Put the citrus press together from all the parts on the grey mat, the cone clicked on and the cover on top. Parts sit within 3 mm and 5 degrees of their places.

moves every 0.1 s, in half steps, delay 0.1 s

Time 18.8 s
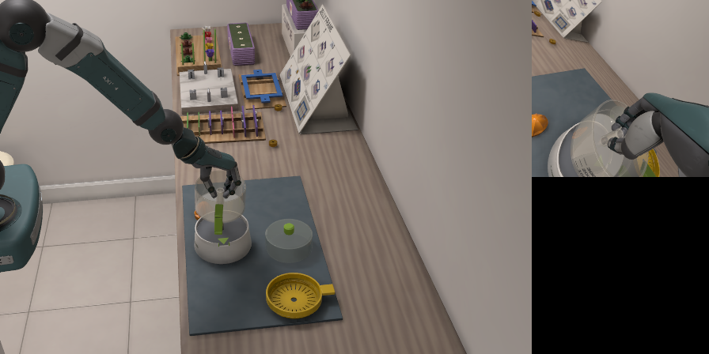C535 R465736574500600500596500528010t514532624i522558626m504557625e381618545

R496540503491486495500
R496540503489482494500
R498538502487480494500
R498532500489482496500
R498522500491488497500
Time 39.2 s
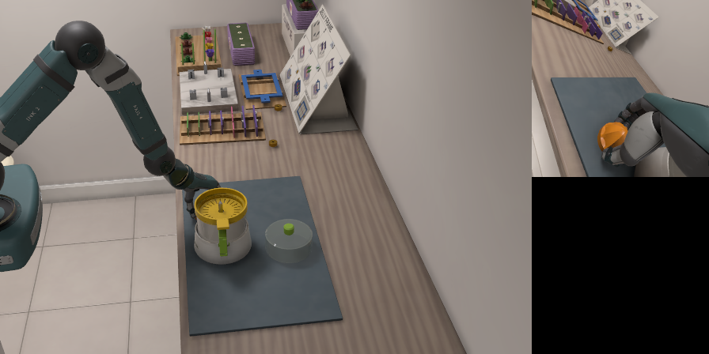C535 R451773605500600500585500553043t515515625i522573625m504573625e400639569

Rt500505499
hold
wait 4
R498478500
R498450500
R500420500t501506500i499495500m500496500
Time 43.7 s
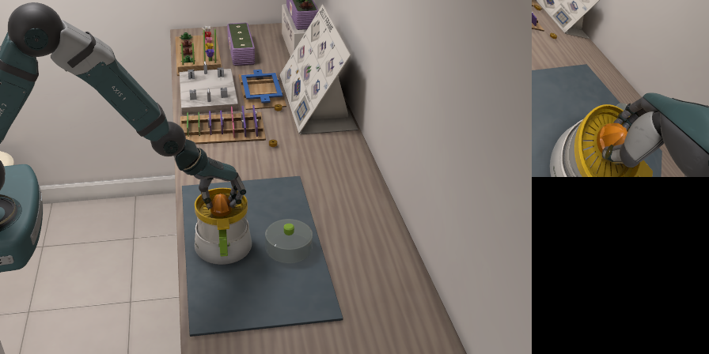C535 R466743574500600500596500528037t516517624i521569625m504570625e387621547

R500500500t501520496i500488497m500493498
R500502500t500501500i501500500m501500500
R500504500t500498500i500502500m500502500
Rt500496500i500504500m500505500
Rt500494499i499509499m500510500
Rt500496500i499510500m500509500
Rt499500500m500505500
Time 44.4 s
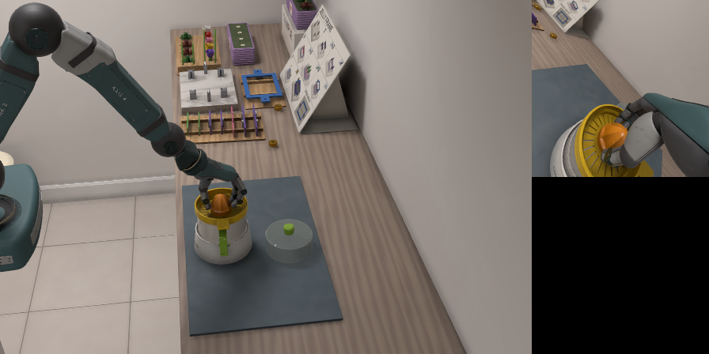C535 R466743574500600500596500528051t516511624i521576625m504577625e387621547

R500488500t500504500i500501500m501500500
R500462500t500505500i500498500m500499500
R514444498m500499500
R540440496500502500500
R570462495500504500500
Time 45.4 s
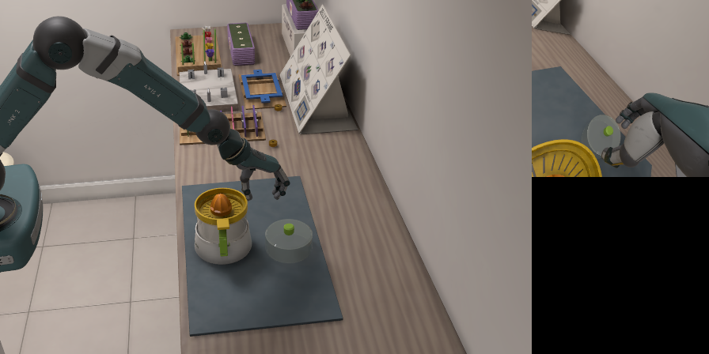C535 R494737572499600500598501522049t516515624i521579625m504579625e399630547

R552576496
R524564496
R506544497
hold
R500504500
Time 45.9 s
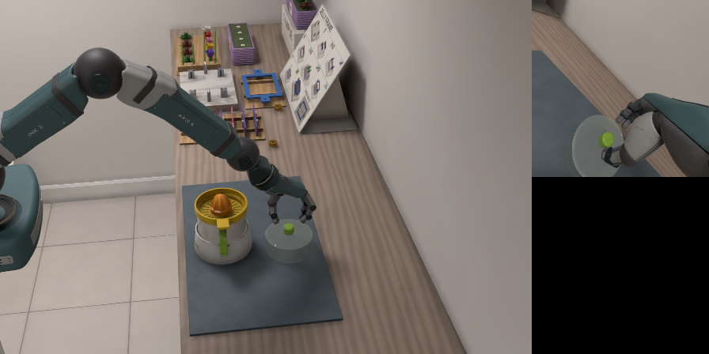C535 R506754571499600500598501520049t516515624i521579625m504579625e413645548

hold
hold
R500512500t499510500i500489500m500489500
R500526500t499511500i500488500m500488500
R500530500t500511500i500488500m500488500
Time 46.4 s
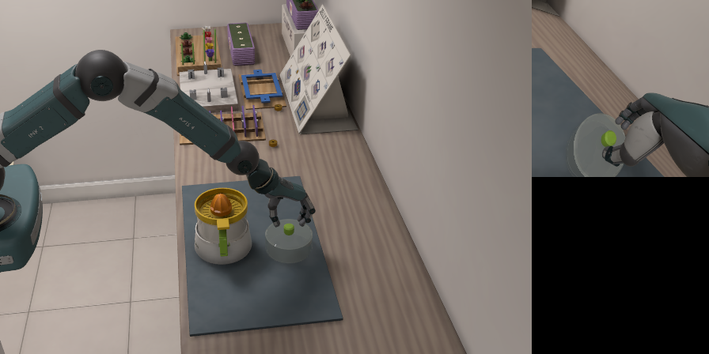C535 R506757571500600500598500520033t515522624i521570625m504570625e414647549

R498524500t500510500i500488500m500488500
R498514500t500510500i500495500m500495500
Rt500498500i500499500m500494500
Rt501507498i500493498m500498499
Rt502516494i499487495m500495497
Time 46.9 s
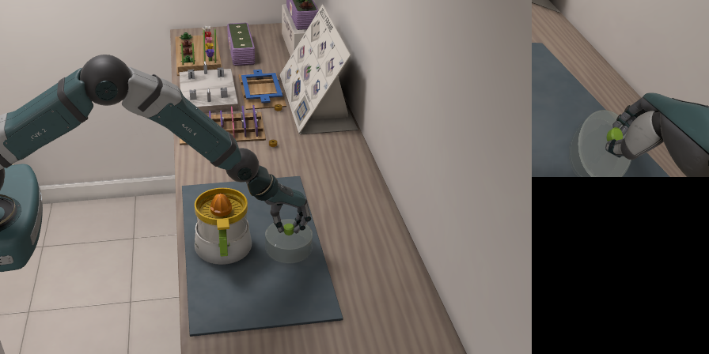C535 R506760571500600500598500520020t515527625i521563626m504562626e415649549

Rt502524491i499483494m500493496
Rt502523492
Rt502523492
hold
hold
R500478500
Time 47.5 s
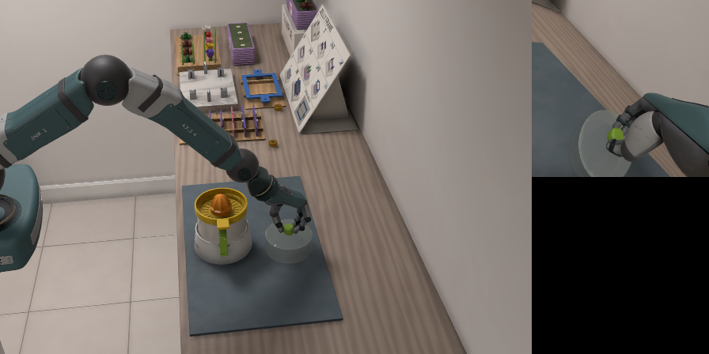C535 R506761571500600500598500520018t515529624i521562625m503561625e415649549

R500450500
R500424500
R500406500
R500400500
R498398500
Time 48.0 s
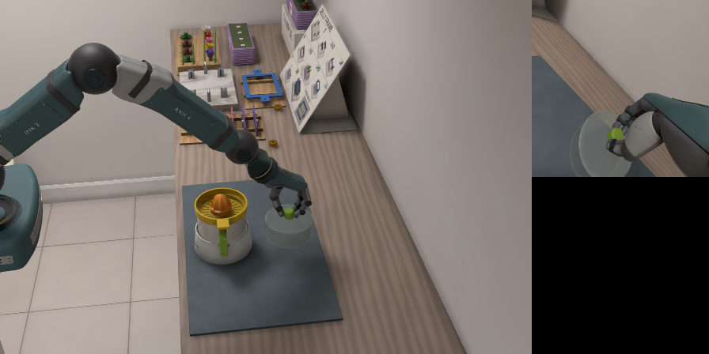C535 R506746571500600500598500520018t515529624i521562625m503561625e409640548

R484400501
R466410502
R438432504500498500500
R416456506500496500500
R404470508500494500500
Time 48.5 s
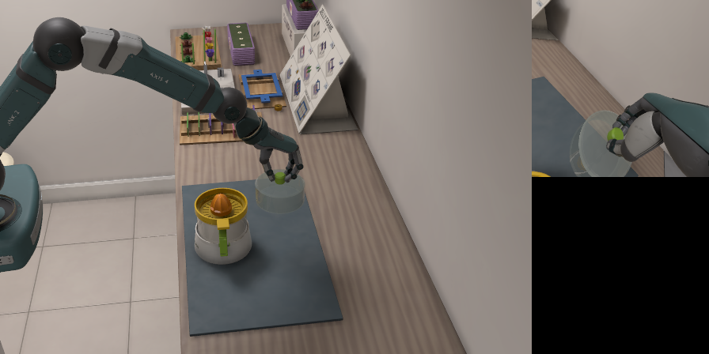C535 R496720572501600500598499522018t515529624i521562625m503561625e391623545

R400476508500494502500
R400480506500494502500
R404486506500494500500
R422510505500494498500
R448536502501496494500
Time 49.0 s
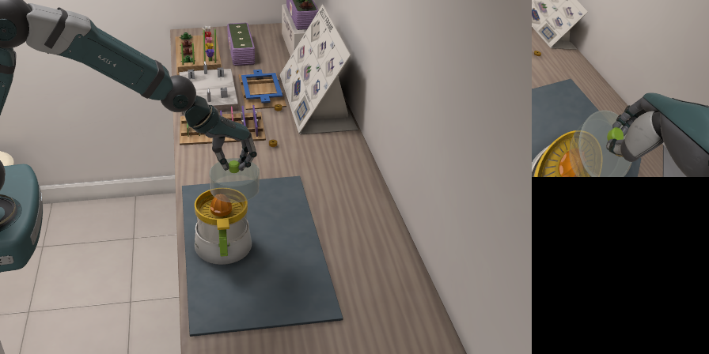C535 R472714573501600500596499526018t515529624i521562625m503561625e373614542

R472544503504498489500
R486534500504500487500
R492518499
hold
R500500500500500500500
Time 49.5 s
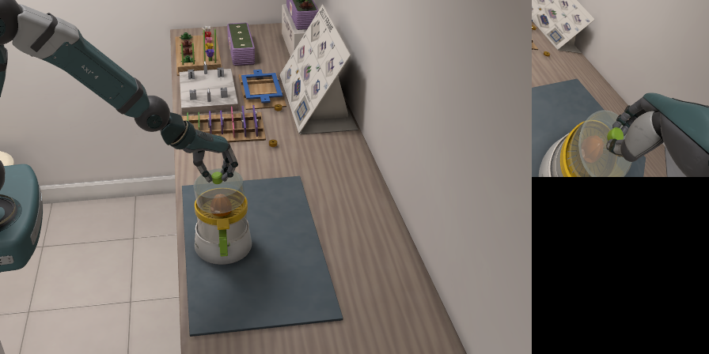C535 R464723573510599503596490528018t515529624i521562625m503561625e371613542

hold
R500500500
R502504500
R504510501
R504512501
R500512500
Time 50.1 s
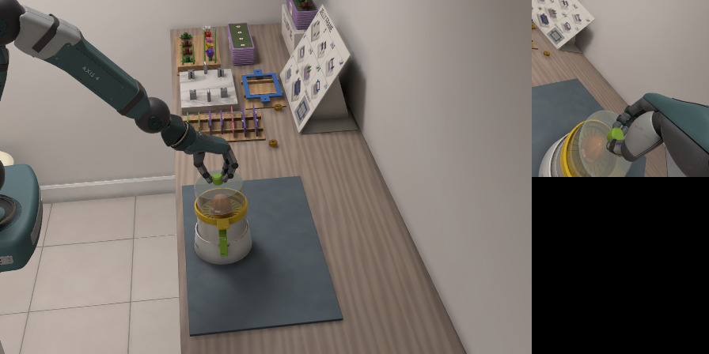C535 R464724573510599503595490528018t515529624i521562625m503561625e372614543

R496508499
R494506499
R498508500499500504500
R505512503498500511500
R511516504496500513500
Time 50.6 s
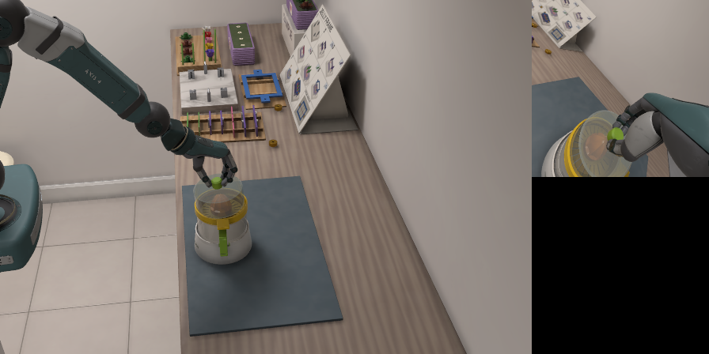C535 R464727573509600503596491528018t515529624i521562625m503561625e373614543

R511516502496500513500
R506508501497500509500
R502502500
hold
hold
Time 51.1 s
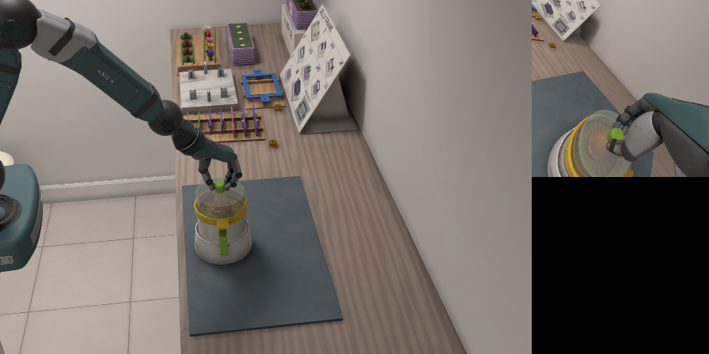C535 R465730574500600500596500528018t515529624i521562625m503561625e378616544

Rt501517495i499487496m501495498
R500498500t500506499i500496499m500498500
Rt500499500i500501500m500501500
R500494500t500497500i500503500m500503500
R500480500t500496500i500505500m500505500
R500464498t500485499i500517499m500518499
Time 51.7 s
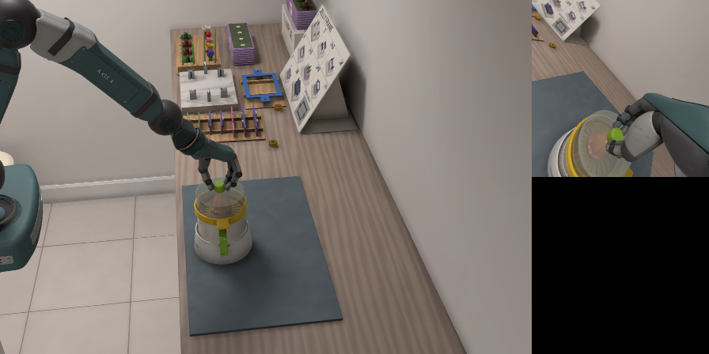C535 R465728574500600500596500528023t515526624i521565626m504564625e376615544

R491448497t501487500i500515500m500515500
R483436495t501492500i500509500
R468436491
R462446488
R466460489t500501500
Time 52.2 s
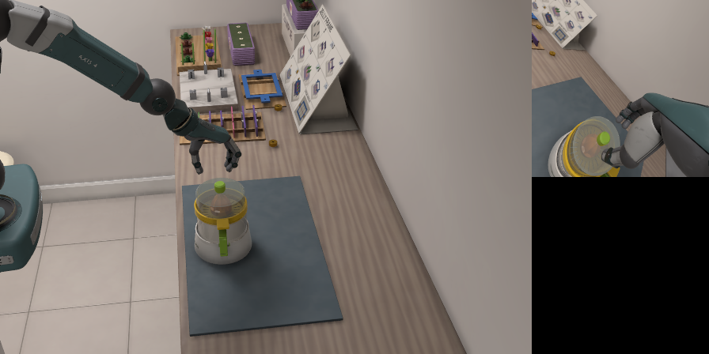C535 R460713572500600500596500528051t515514624i521579626m504579625e362610540

R475474494
R488488498
hold
hold
Rm501500500
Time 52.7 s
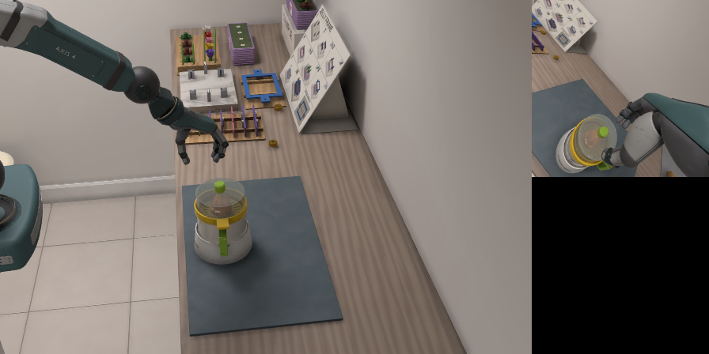C535 R456708571500600500596500528050t515514624i521579626m504579625e357609538

hold
hold
hold
hold
hold
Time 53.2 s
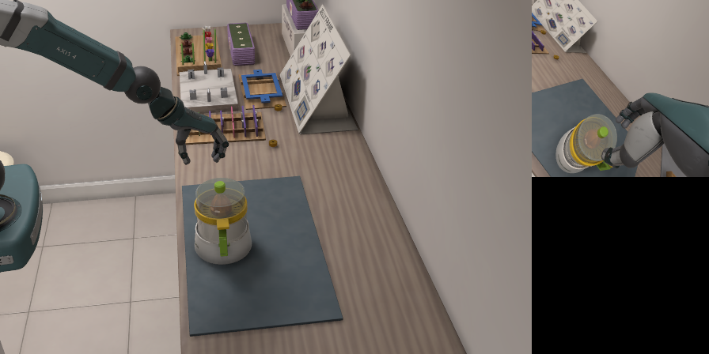C535 R456709571500600500596500528050t515514624i521579626m504579625e357610538

hold
hold
hold
hold
hold
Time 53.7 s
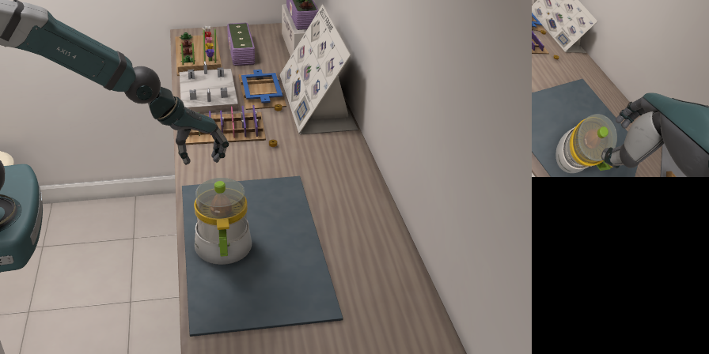C535 R456709571500600500596500528050t515514624i521579626m504579625e357610538

done
